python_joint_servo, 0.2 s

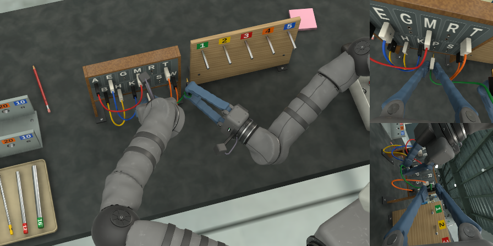R joints 79 12 -113 107 5 -102 -126, 603 98 192, 94 31 11, -10 -5 99, 21. L joints 105 44 -119 103 -129 50 -138, 670 185 120, 59 -20 -78, -32 -95 0, 8. Camera -50 572 1585, 38 -26 -89, -56 -83 0
right.servo_j([1.387, 0.210, -1.964, 1.873, 0.088, -1.788, -2.205])
right.gripper.move(0.021)
left.servo_j([1.832, 0.762, -2.070, 1.793, -2.252, 0.865, -2.401])
left.gripper.move(0.008)

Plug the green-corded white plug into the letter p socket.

right.gripper.move(0.000)
left.servo_j([1.825, 0.746, -2.070, 1.783, -2.289, 0.873, -2.373])
left.gripper.move(0.000)
